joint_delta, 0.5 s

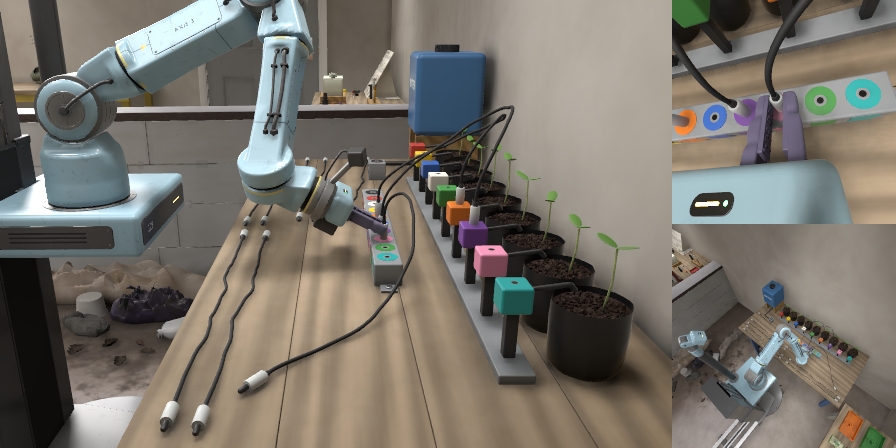R joints -3 59 -40 124 -7 -87 -120, 593 -191 59, 89 0 -46, 0 -100 0, 11. Torso joints 495. Base. Camera 529 -1088 359, 0 95 -31, 100 0 -1

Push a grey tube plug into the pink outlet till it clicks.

R494498492498487517502489 T499 B500500500
